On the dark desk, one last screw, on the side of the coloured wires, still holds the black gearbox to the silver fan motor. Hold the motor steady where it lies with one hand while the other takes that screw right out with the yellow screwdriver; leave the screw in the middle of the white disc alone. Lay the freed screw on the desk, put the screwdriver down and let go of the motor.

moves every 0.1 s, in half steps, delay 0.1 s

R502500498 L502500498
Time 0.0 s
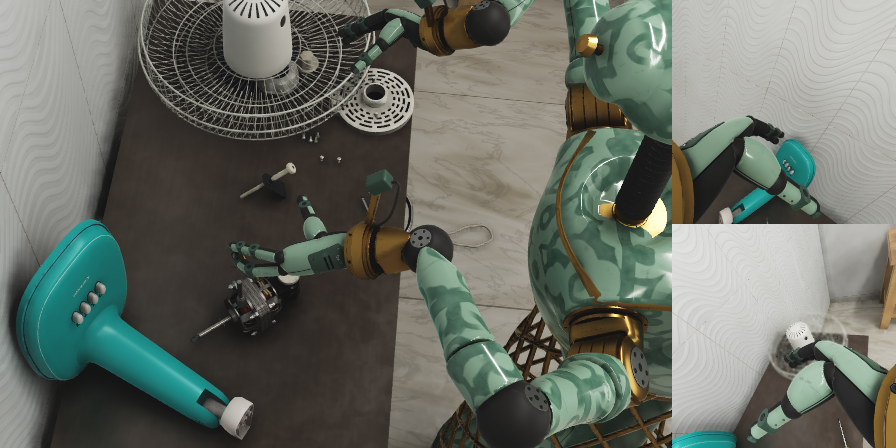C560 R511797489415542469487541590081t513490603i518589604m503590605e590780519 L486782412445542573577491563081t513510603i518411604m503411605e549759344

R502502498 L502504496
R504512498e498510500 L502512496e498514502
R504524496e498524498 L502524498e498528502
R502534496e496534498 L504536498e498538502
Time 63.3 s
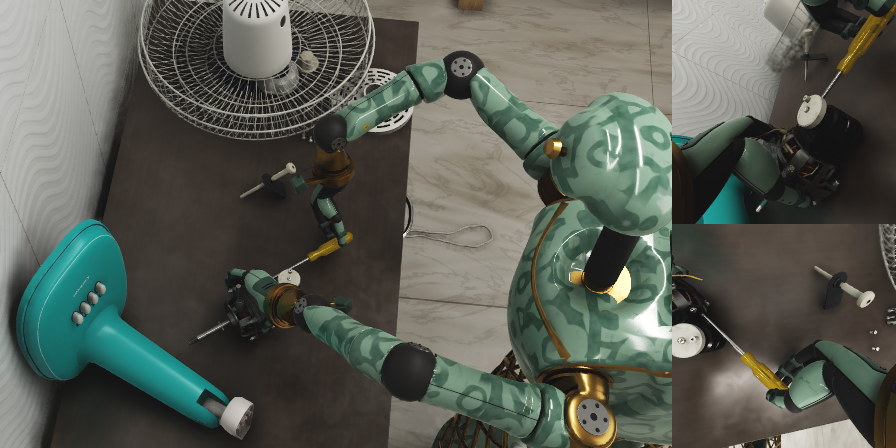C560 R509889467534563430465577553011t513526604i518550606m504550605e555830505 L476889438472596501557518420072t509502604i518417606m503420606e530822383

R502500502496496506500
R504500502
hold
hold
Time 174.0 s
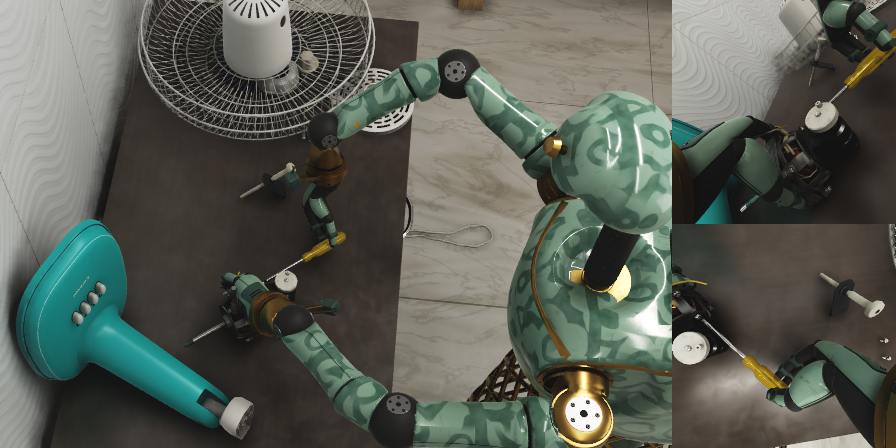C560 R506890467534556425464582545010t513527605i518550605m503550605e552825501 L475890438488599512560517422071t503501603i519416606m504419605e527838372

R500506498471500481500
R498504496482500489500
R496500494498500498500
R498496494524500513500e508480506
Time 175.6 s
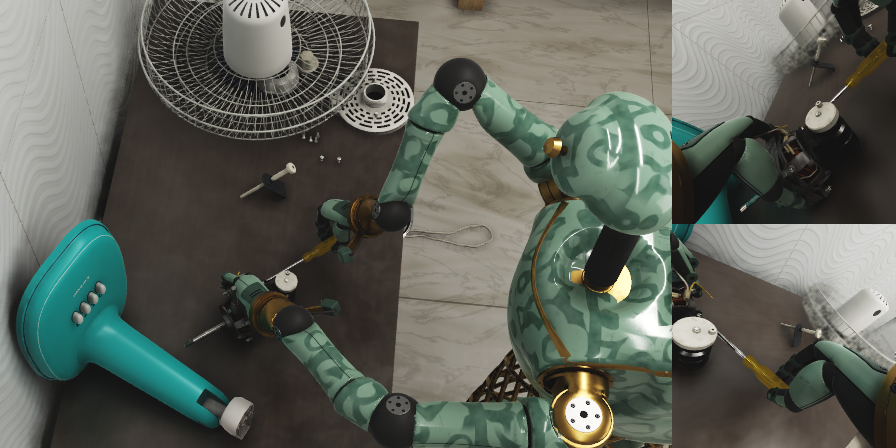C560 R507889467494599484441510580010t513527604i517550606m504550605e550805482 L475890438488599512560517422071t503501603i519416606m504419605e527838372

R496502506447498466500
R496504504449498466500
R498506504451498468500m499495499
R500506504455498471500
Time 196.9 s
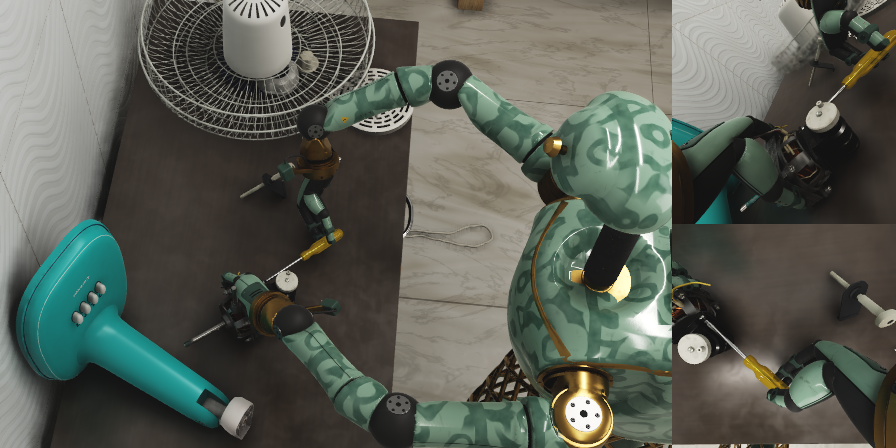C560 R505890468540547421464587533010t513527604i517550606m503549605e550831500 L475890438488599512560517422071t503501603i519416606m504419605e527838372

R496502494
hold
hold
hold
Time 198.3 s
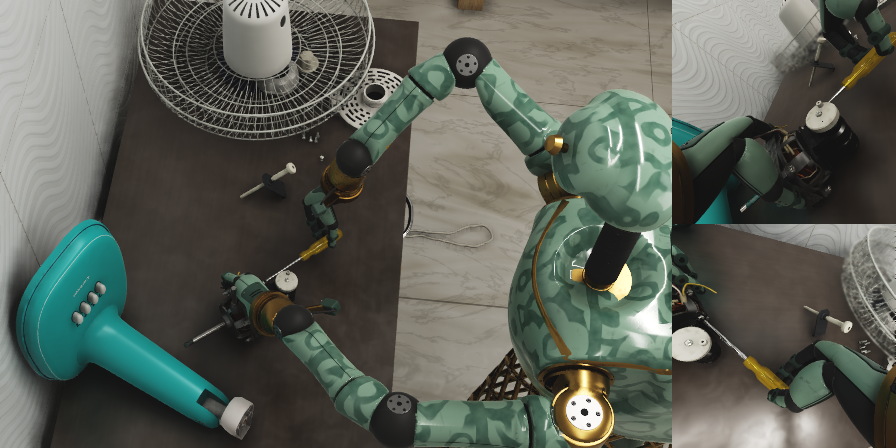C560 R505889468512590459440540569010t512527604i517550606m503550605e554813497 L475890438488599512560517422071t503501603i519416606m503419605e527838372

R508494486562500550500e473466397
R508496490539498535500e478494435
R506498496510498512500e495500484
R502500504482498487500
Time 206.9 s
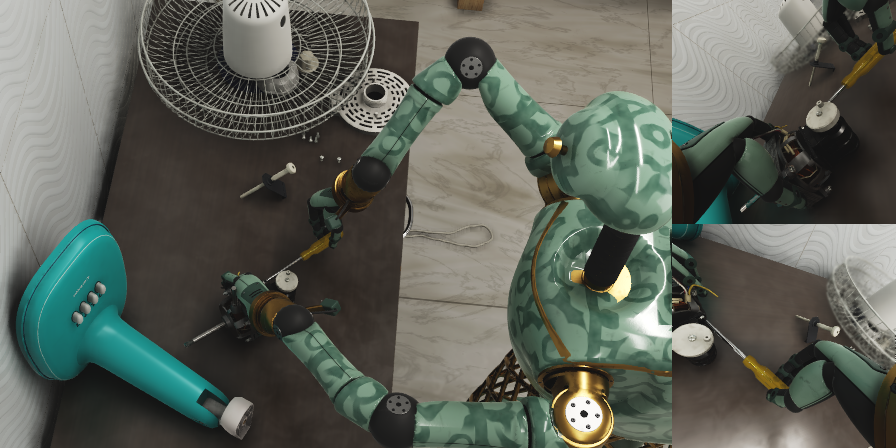C560 R505889468509591460438537570010t513526604i517549606m503549605e555810495 L475890438488599512560517422071t504501603i519416606m504419605e527838372

R498506502457498467500
R498506500459498469500
R500506500461498471500
R500506500465498473500
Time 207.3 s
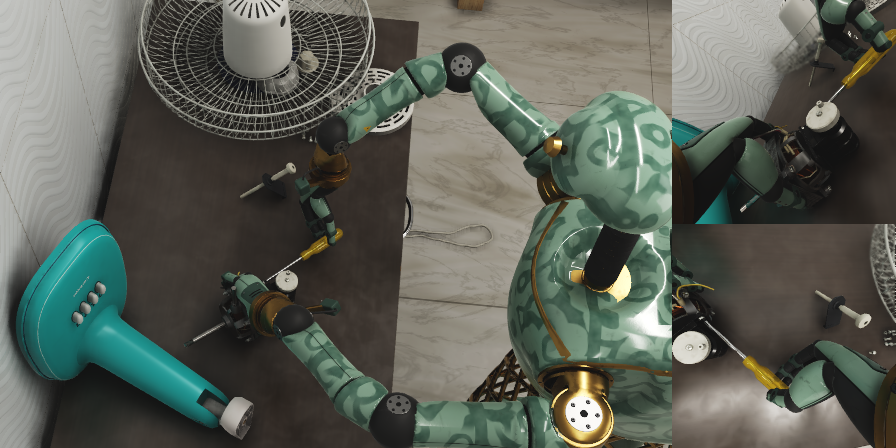C560 R505889468531567433452572550010t513526604i517549606m503549605e553823502 L475890438488599512560517422071t503501603i519416606m504419605e527838372

R500506500467498477500
R500504498471500479500
R498502496482500487500
R496500494498500498500
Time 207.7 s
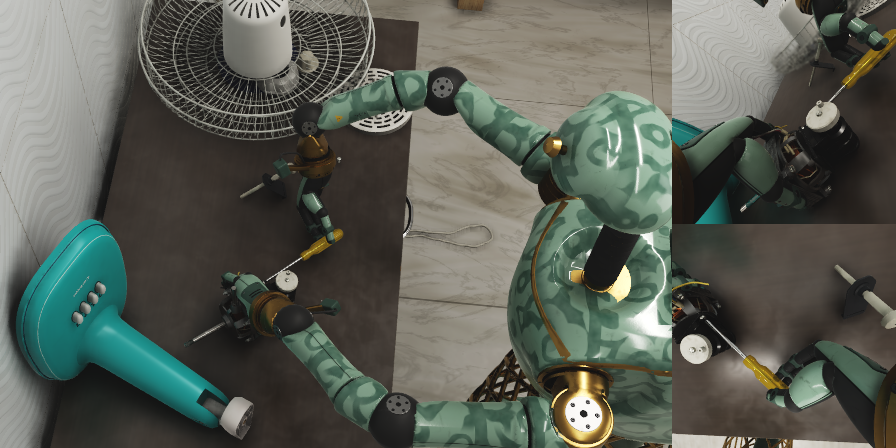C560 R505890468542541419468590529010t513526604i517549606m503549605e548834499 L475890438488599512560517422071t503501603i519416606m504419605e527838372

R496496494523502517500e510476512
R498492492545502533500
R502488490559502544500
R502488490566502550500
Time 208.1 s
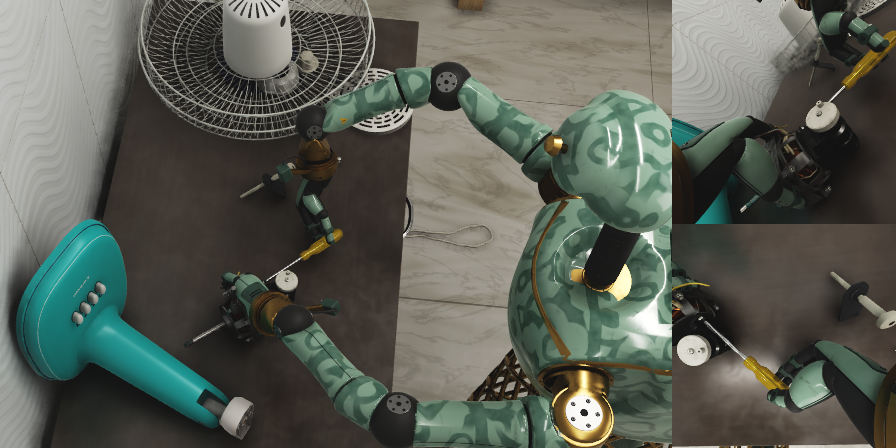C560 R504890468537556426460582541010t512526604i517549606m503549605e551829501 L475890438488599512560517422071t503501603i518416606m503419605e527838372

R504488488568500554500e511418470
R506488486570500556500e496424444
R509490484568500554500
R508494486560498550500
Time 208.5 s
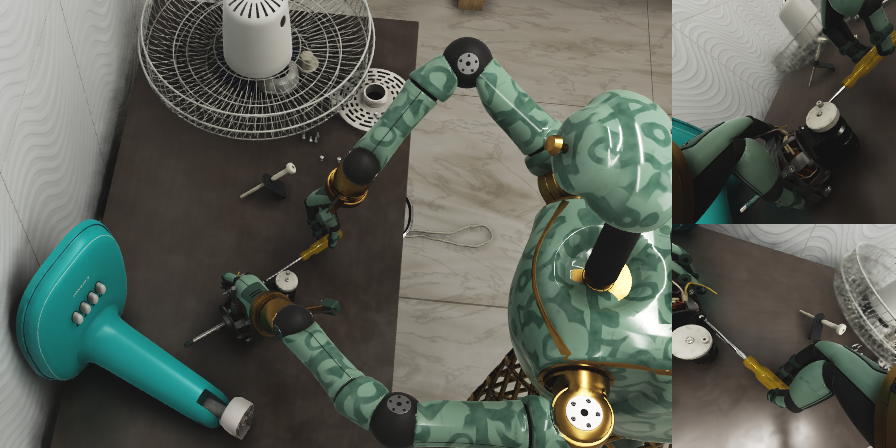C560 R505889468507594466438531572010t512526604i517549606m503549605e554811495 L475890438488599512560517422071t503501603i518416606m503419605e527838372

R506496490537498533500
R506496496508498510500
R502500504480498485500
R498502508459500469500
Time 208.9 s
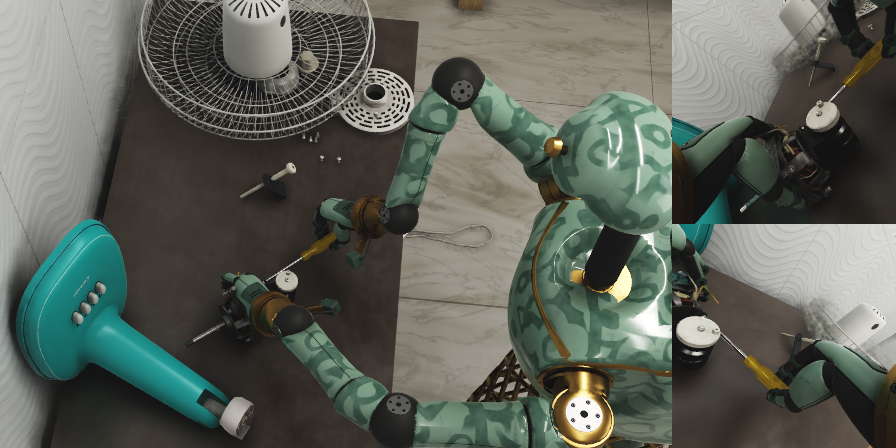C560 R505889468485599493434495575010t513526604i517549606m503549605e550807484 L475890438488599512560517422071t503501603i519416606m503419605e527838372

R496502506449500464500
R496502504449498464500e516542561
R496502504451496464500
R498504504453498464500
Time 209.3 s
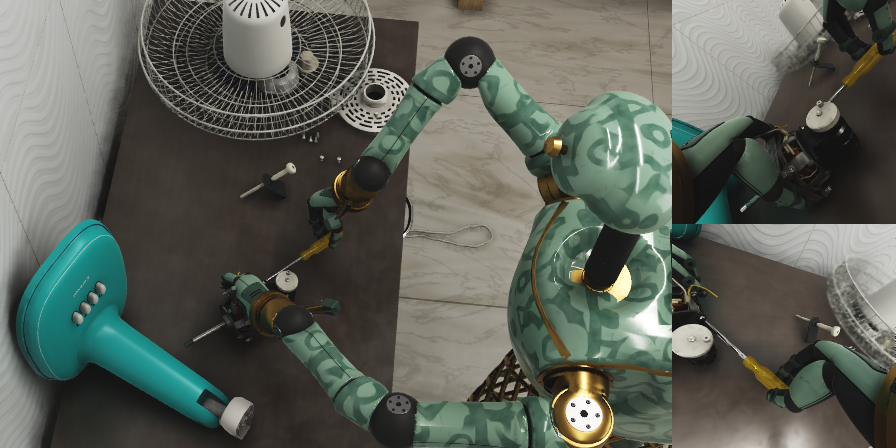C560 R505889468510591460439537570010t513526604i517549606m503549605e555811496 L475890438488599512560517422071t503501603i519416606m504419605e527838372

R498506502457498467500
R498508500459498469500
R500506500461498471500
R500506500465500473500
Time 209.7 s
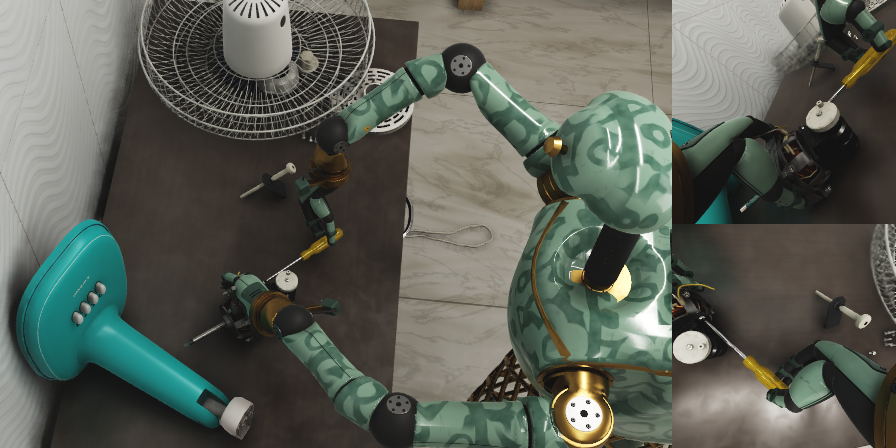C560 R505889468531567433452572550010t513526604i517549606m503549605e553824502 L475890438488599512560517422071t503501603i519416606m504419605e527838372

R500506500467500477500
R500504498471500479500
R498502496482500487500
R496500494498500498500
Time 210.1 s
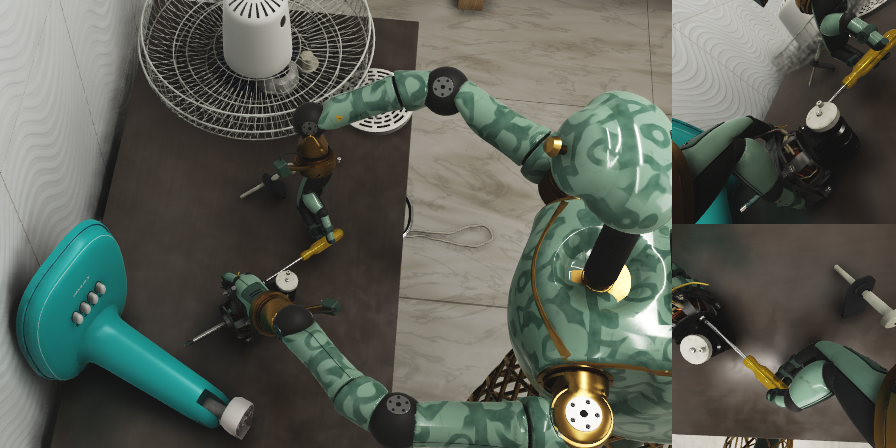C560 R505890468542541419468590529010t513526604i517549606m503549605e549834499 L475890438488599512560517422071t503501603i519416606m504419605e527838372

R496496494523500517500
R498492492545500533500
R502488490559502544500
R502488490564502550500
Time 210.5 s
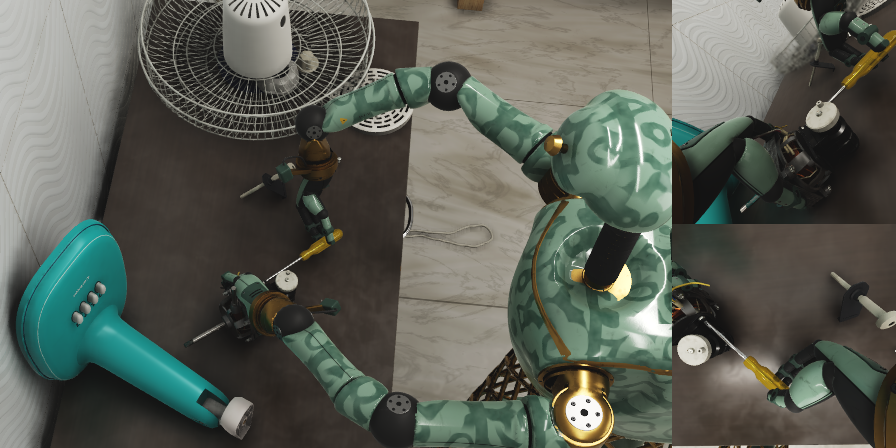C560 R504890468537556426459582541010t512526604i517549606m503549605e551829501 L475890438488599512560517422071t503501603i518416606m503419605e527838372

R502488488566500554500
R506488486568500554500
R509490484566500552500
R508494486562500550500
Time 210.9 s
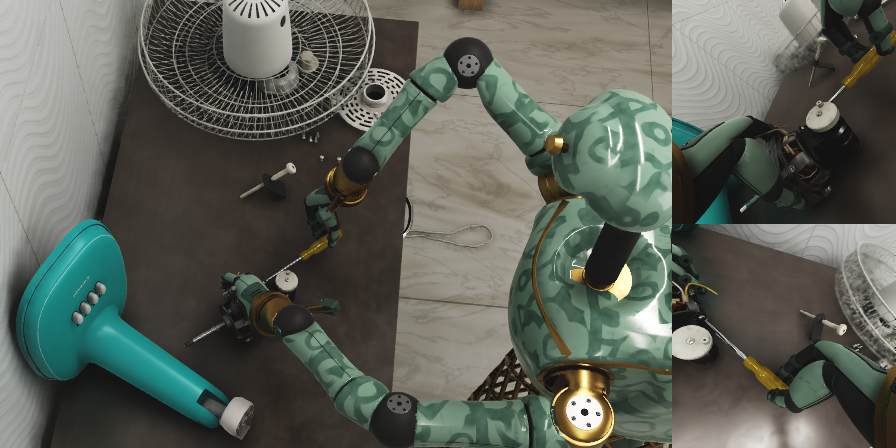C560 R505889468512590459439540569010t512526604i517549606m503549605e554809493 L475890438488599512560517422071t503501603i518416606m503419605e527838372

R506496490539498535500
R506496496510498512500
R504500504482500487500
R500502508461500471500
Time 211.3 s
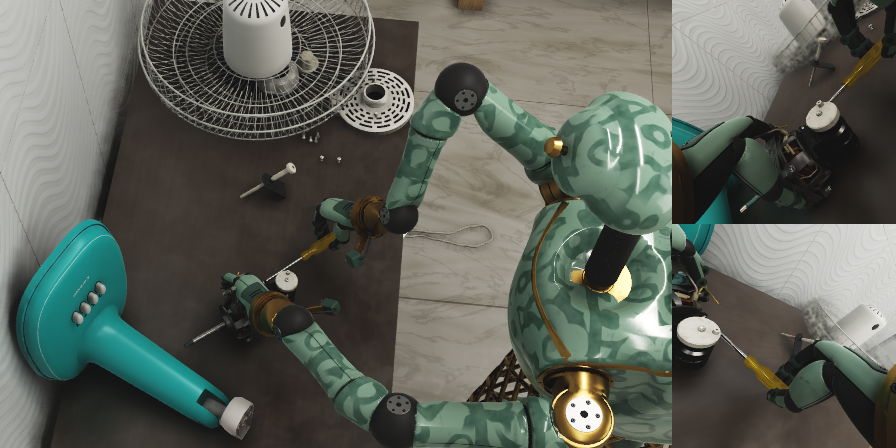C560 R505889468485599493434495575010t513526604i517549606m503549605e550804479 L475890438488599512560517422071t504501603i519416606m503419605e527838372

R496502508451498464500e522520571
R494502506449498462500e514544574
R496504504449498464500
R498504502453498466500
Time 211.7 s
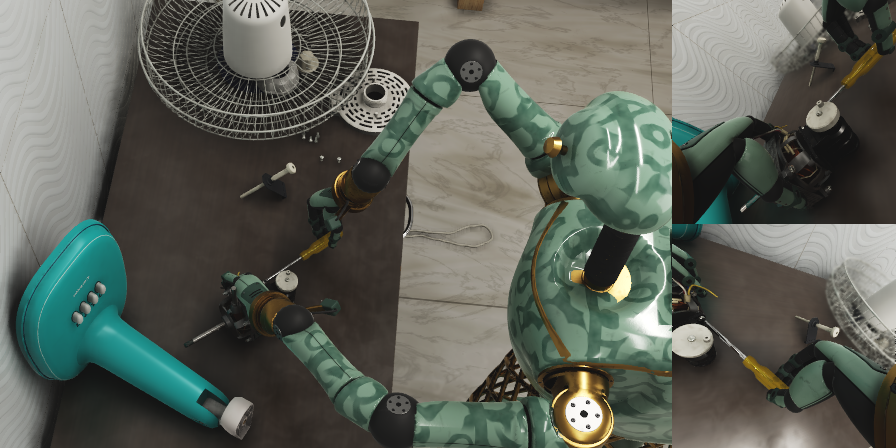C560 R505889468509592461438536570010t513526604i517549606m503549605e554808493 L475890438488599512560517422071t504501603i519416606m504419605e527838372

R498506502457498467500
R500506500459498469500
R500506500461498471500
R500506500463498473500
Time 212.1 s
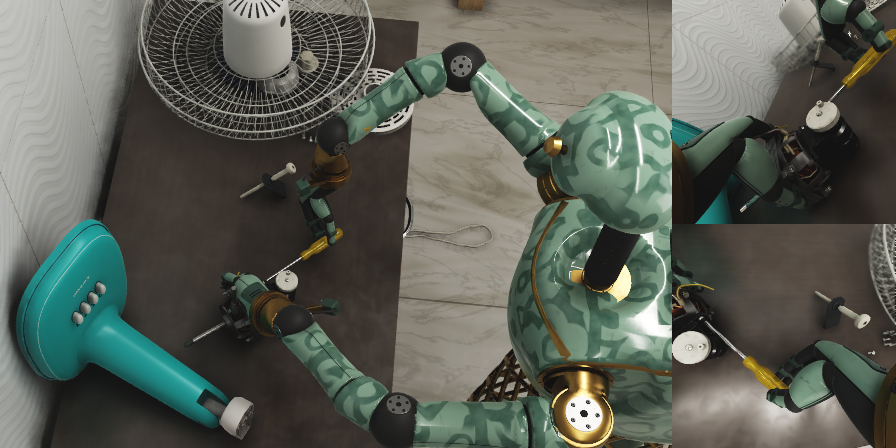C560 R505889468530568433452571551010t513526604i517549606m503549605e553822501 L475890438488599512560517422071t503501603i519416606m504419605e527838372

R500506500467498475500
R500504498471500479500
R498502496482500487500
R494502494494500496500
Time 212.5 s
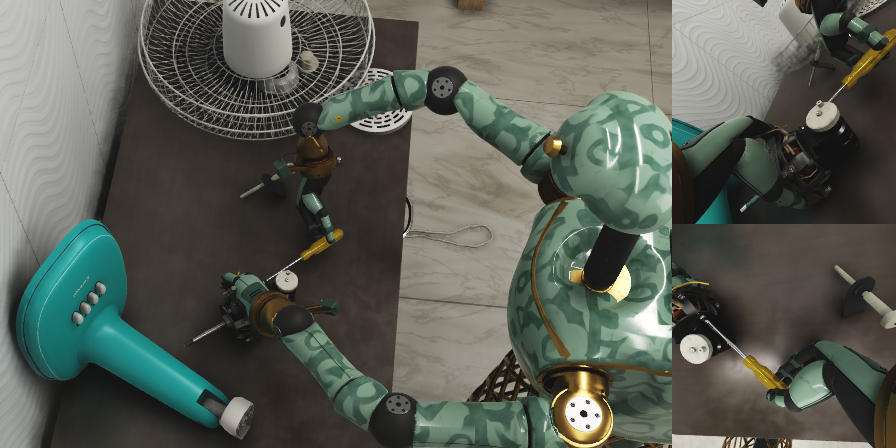C560 R505890468542541419467590529010t513526604i517549606m503549605e548833499 L475890438488599512560517422071t503501603i519416606m504419605e527838372

hold
hold
R498498494
hold
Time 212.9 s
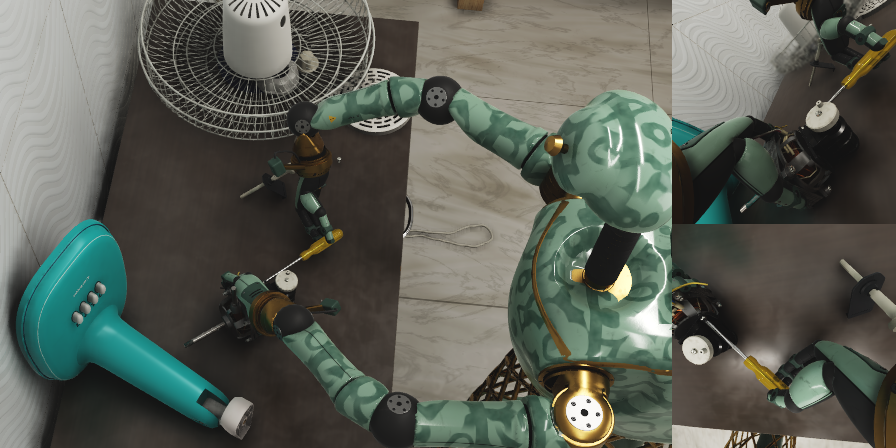C560 R504890468543538418470592526010t512526604i517549606m503549605e547835497 L475890438488599512560517422071t503501603i518416606m503419605e527838372

hold
R498496494523502517500e515474519
R500492492547502534500
R502486490559500546500
R502486490564500552500
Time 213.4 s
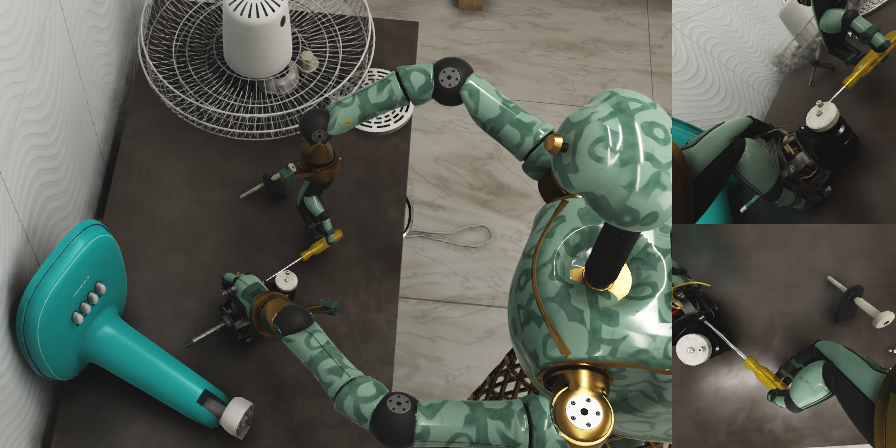C560 R505890468535561429457578546010t512526604i517549606m503549605e551829501 L475890438488599512560517422071t504501603i518416606m503419605e527838372

R502488488568502554500
R506490486570502556500
R509490484568500554500
R509492484562498550500
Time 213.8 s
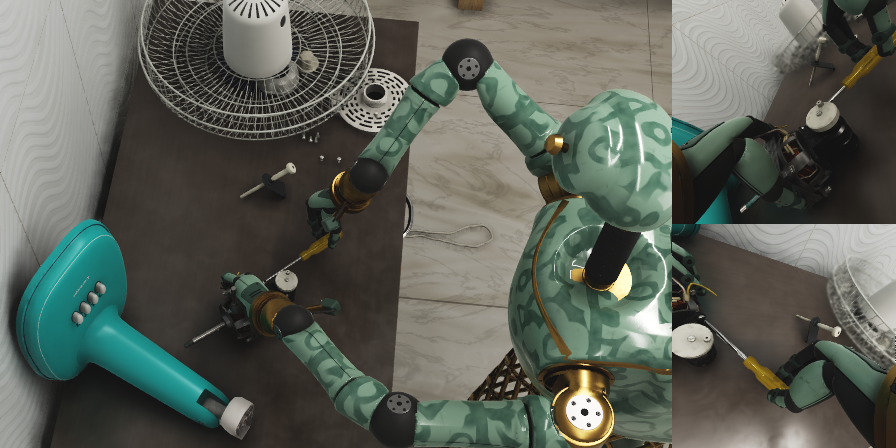C560 R505889468502596472437523574010t512526604i517549606m503549605e553809493 L475890438488599512560517422071t504501603i518416606m503419605e527838372

R506494490537498533500
R504498498508498510500t504516495
R502502504480498485500
R500502506459498469500
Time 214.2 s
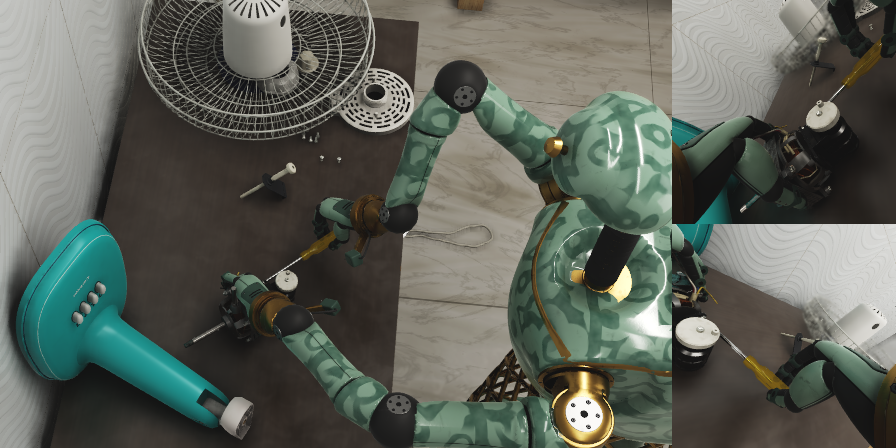C560 R505889468487599491434498575010t513526604i517549606m503549605e550804480 L475890438488599512560517422071t504501603i518416606m503419605e527838372

R496500506449500464500e524524571
R496502506449498462500
R496504504451498464500 L506508500
R496504502453498466500
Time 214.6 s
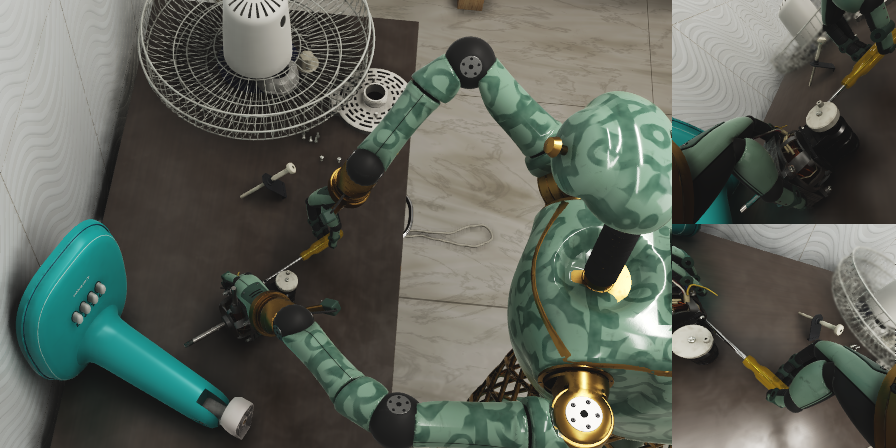C560 R505889468513589456440542568011t513526605i517549606m503549605e555809494 L475890438488599512560517422071t504501603i519416606m503419605e527838372

R498506502455498467500
R500506502459498469500
R500506500463498471500
R500506498465498473500
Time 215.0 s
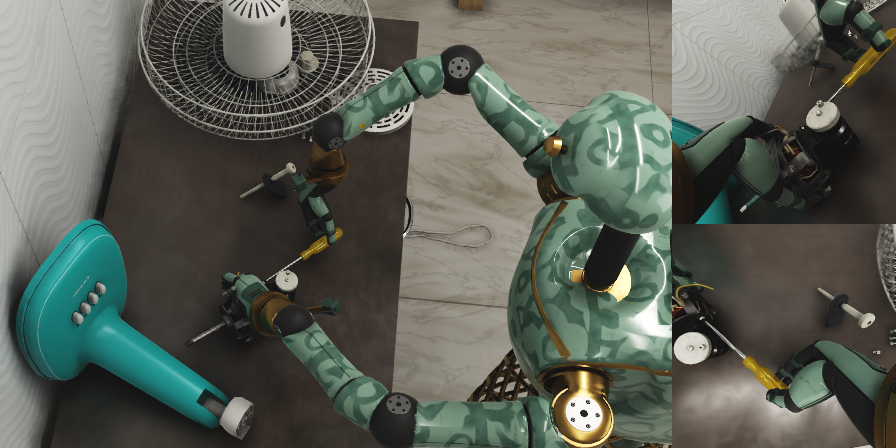C560 R505889468533564430454575548011t513526605i517549606m503549605e553823501 L475890438488599512560517422071t504501603i519416606m503419605e527838372

R500506498467498475500
R498506498471500479500
R496504496482500487500
R496500494498500498500
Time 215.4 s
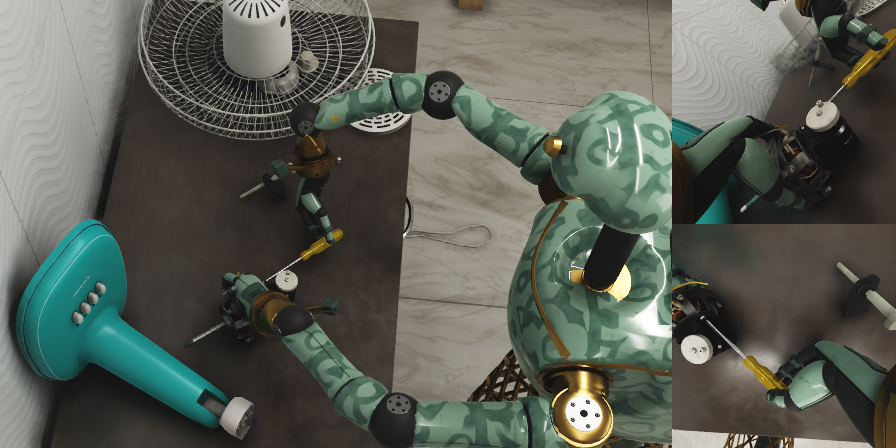C560 R505890468543539418469591527011t513526605i517549606m503549605e548834498 L475890438488599512560517422071t504501603i519416606m503419605e527838372

R498496492522502515500e514478514
R498492492543502531500
R500488492557502544500
R502486490564502550500
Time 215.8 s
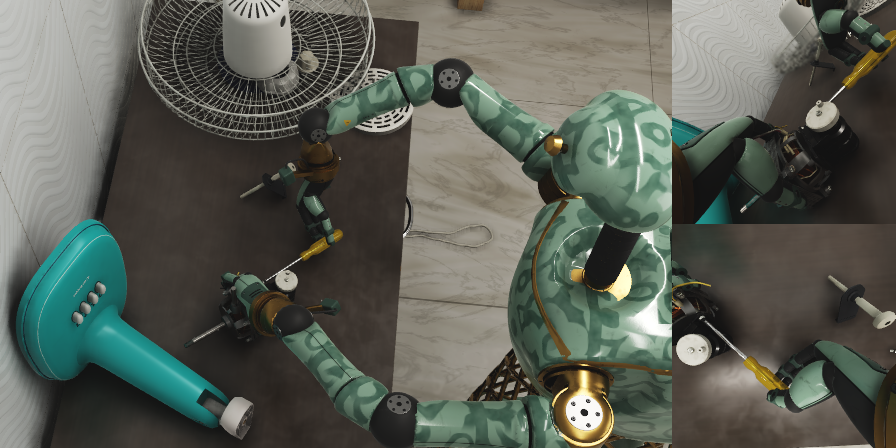C560 R504890468535560428457578545011t512526605i517549606m503549605e551830501 L475890438488599512560517422071t504501603i518416606m503419605e527838372

R504486486568500554500
R506490486570500556500
R508492486568500554500e481432413
R508492486562500550500e469466409
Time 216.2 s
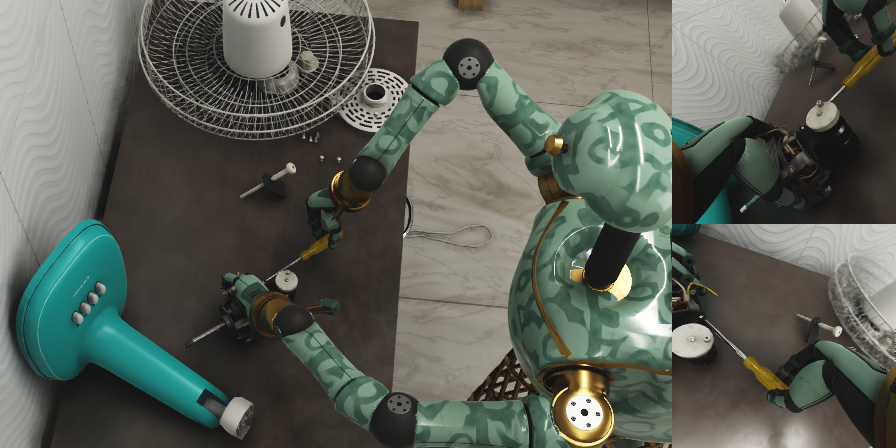C560 R505889468503596471437525573011t512526605i517549606m503549605e554810494 L475890438488599512560517422071t504501603i518415606m503419605e527838372

R506494490539498535500
R506496496512498514500
R502500504482498487500
R498502506461498469500
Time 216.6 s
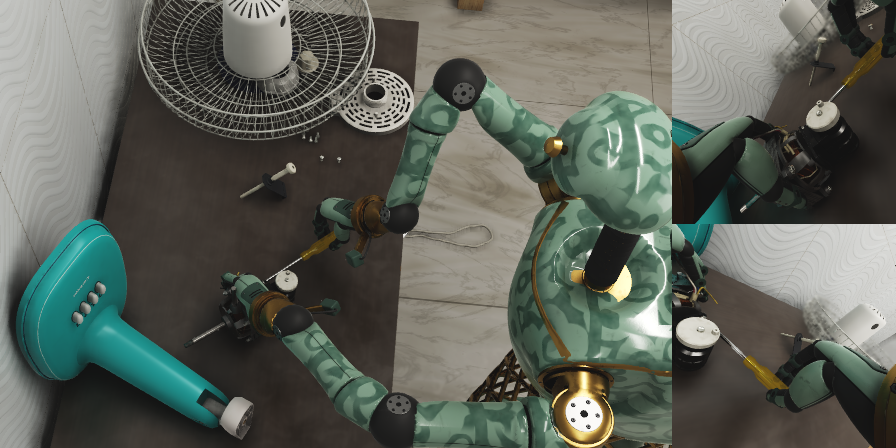C560 R505889468486599492434497575011t513526605i517549606m503549605e550806482 L475890438488599512560517422071t504501604i519416606m503419605e527838372

R496502506451500464500
R496502506449500464500
R496502504451498464500
R498504502453496464500
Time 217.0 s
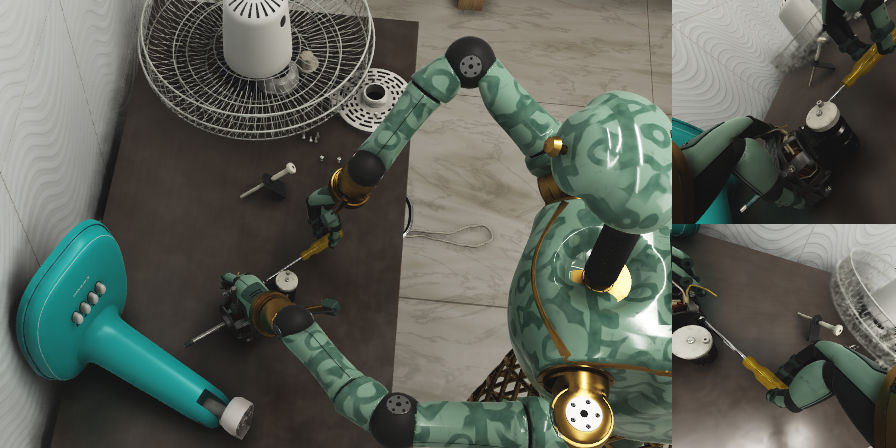C560 R505889468512589457440541568011t513526605i517549606m503549605e554809494 L475890438488599512560517422071t504501603i519416606m503419605e527838372

R498506502455498467500
R498508502459498469500
R500506500461498471500
R500506498463500473500
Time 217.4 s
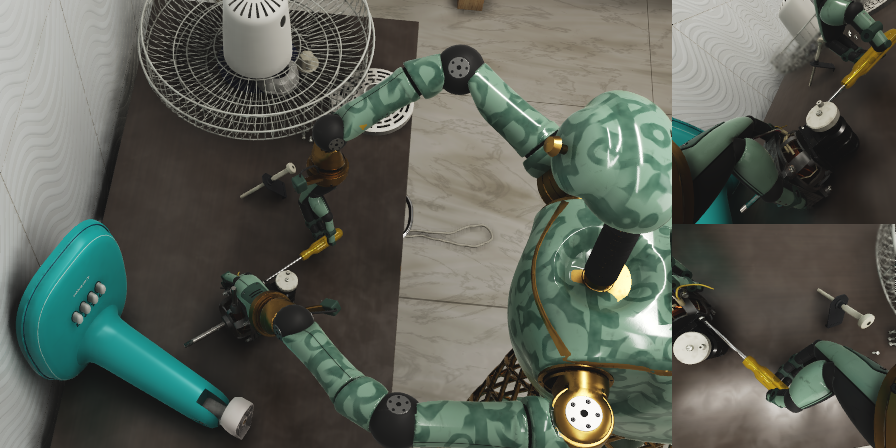C560 R505889468533565431454575548011t513526605i517549606m503549605e553822501 L475890438488599512560517422071t504501603i519416606m503419605e527838372

R500506498467500475500
R500504498471498479500t502518494m500497498
R498502496482500487500
R496500494
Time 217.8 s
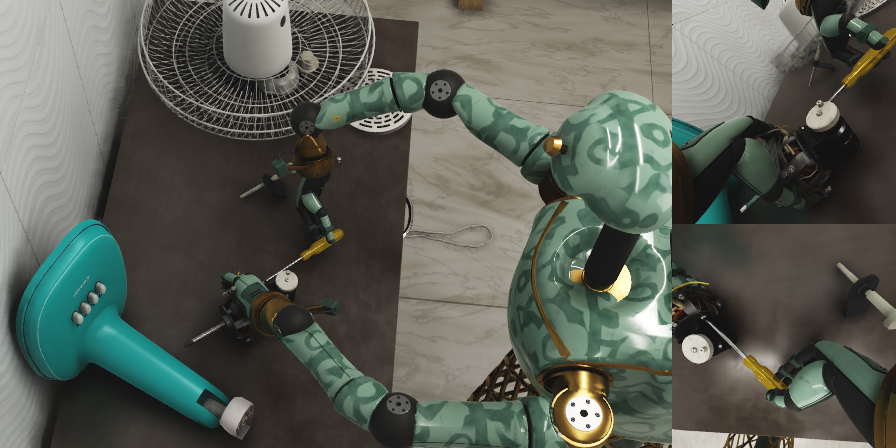C560 R505890468542539418468591527011t513526605i517549606m503549605e548834499 L475890438488599512560517422071t504501603i519416606m503419605e527838372

R496496494520500513500e510484508
R498492494543500531500
R500488492559502544500
R502488488564502550500
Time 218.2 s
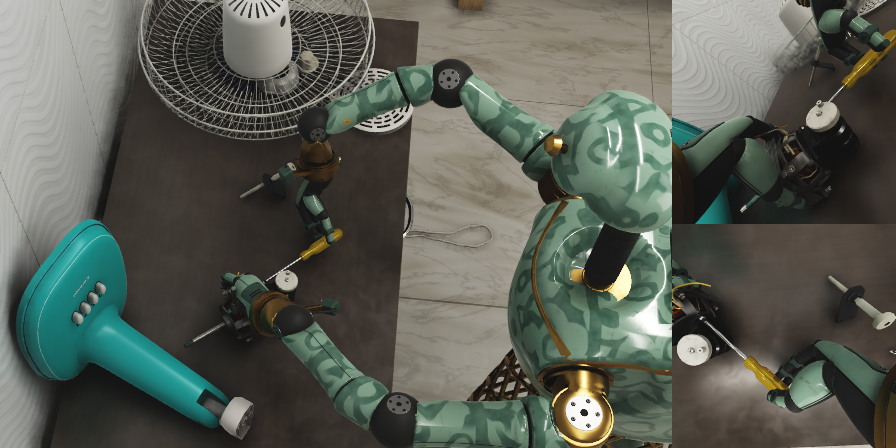C560 R504890468536560428457579545011t512526604i517549606m503549605e551830501 L475890438488599512560517422071t504501603i518416606m503419605e527838372

R504488486568500554500
R506490486570500556500e498416442
R508490486568500554500e481438421
R508492486562500552500e469466413
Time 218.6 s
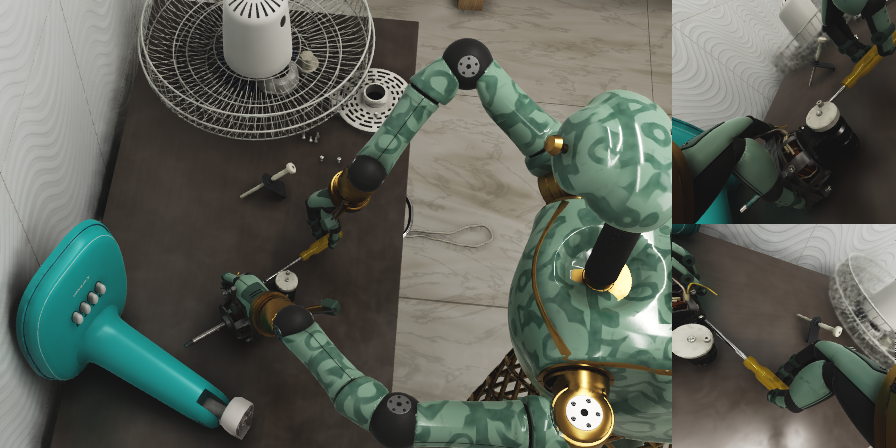C560 R505889468504595471437525573011t512526604i517549606m503549605e554811495 L475890438488599512560517422071t504501603i518416606m503419605e527838372

R506494490539498535500
R506498496
R504500502482498489500
R500502506461498471500
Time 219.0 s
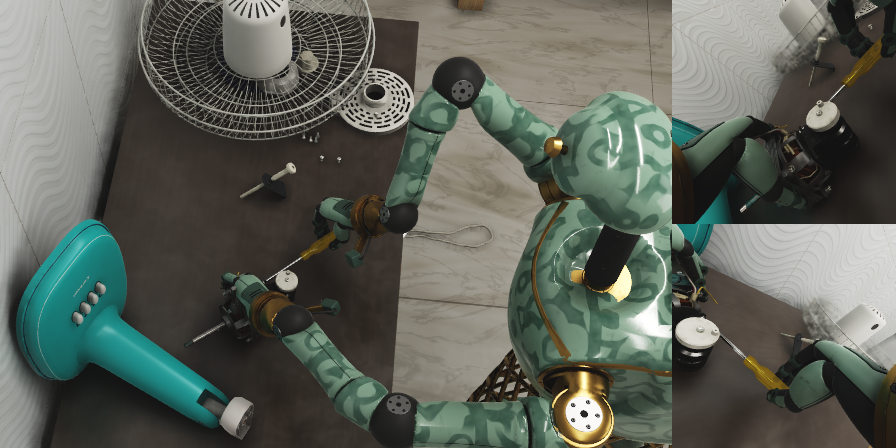C560 R505889468486599492434497575011t513526605i517549606m503549605e550807483 L475890438488599512560517422071t504501603i519416606m503419605e527838372

R496502508451498462500
R494502506449498462500
R496504504449498464500
R498504502453498464500
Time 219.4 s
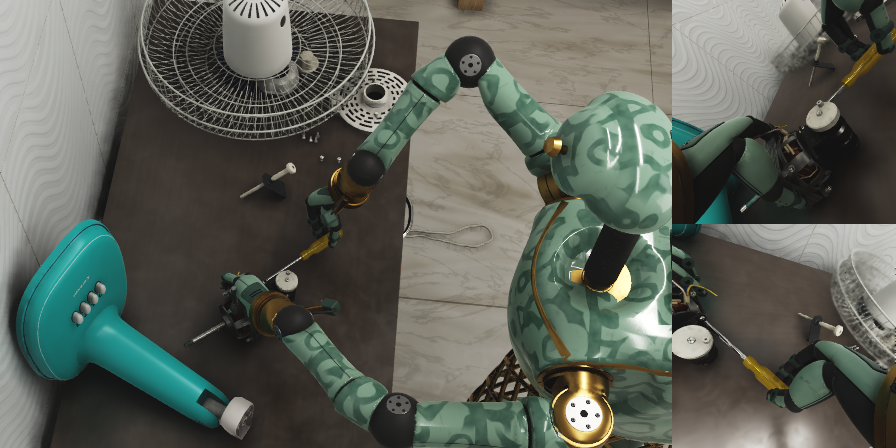C560 R505889468512589457439541568011t512526605i517549606m503549605e555810495 L475890438488599512560517422071t504501603i519416606m504419605e527838372

R498506502457498467500
R500506500459498469500
R500506500461498471500
R500506500463500473500
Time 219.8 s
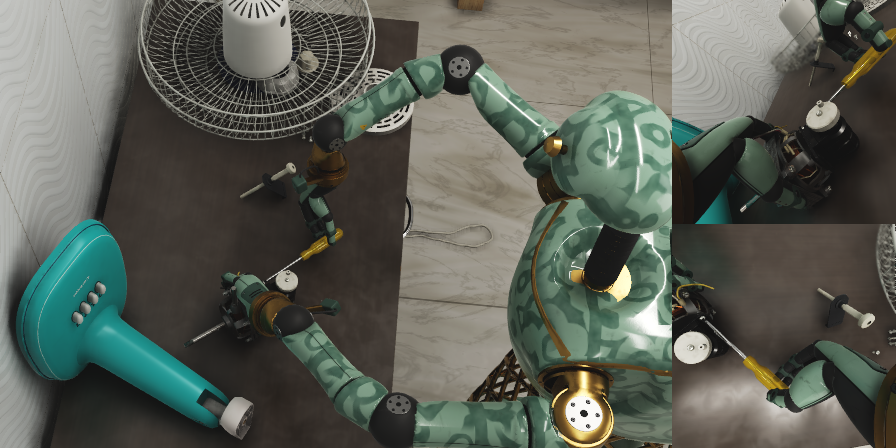C560 R505889468533565431454575548011t513526605i517549606m503549605e553823502 L475890438488599512560517422071t504501603i519416606m504419605e527838372

R500506500467500475500
R500504498471498479500
R498502496482498487500
R496502494494500496500
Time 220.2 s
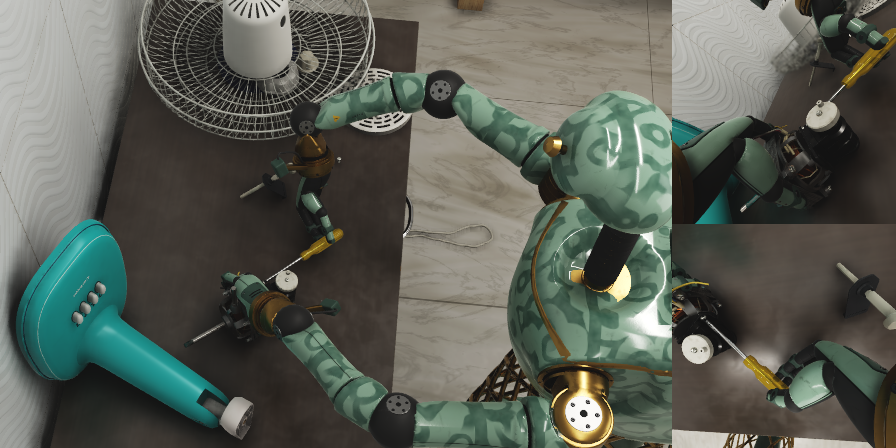C560 R505890468543539419469591528011t513526605i517549606m503549604e548834499 L475890438488599512560517422071t504501603i519416606m504419605e527838372

R496500494
hold
hold
Rt504517495i500487495m500497500
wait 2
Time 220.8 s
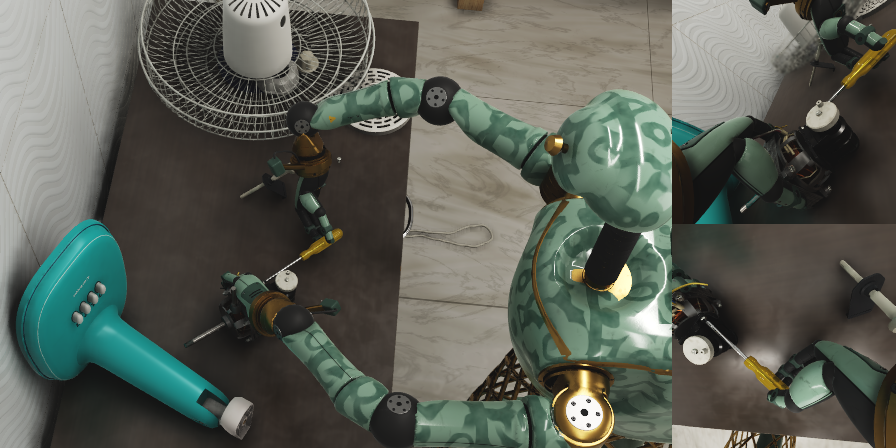C560 R504890468543538418470592526011t512526605i518549606m503549605e547836497 L475890438488599512560517422071t503501603i518416606m503419605e527838372

hold
R502498496
R504498498
hold
hold
